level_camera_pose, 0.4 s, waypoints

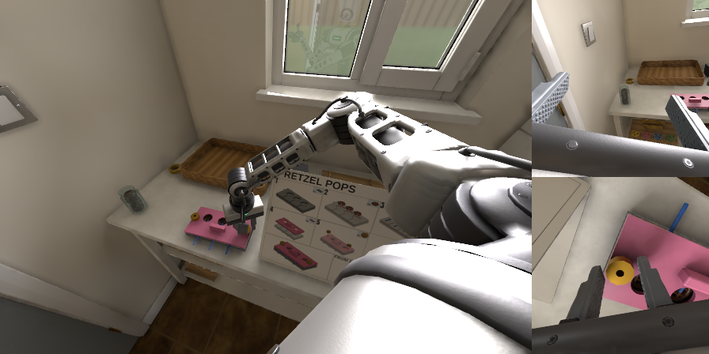R -65 518 324, 0 100 0, -94 0 -34, 38. L -518 150 -91, 6 7 100, 93 35 -8, 110. Base. Head -36 42. Camera 574, 0 67 74, 100 0 0
R484630331500600500406500466038 L370538227506507600593535492110 B500500500 E500500

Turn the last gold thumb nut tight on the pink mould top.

R484630331500600500462501408038
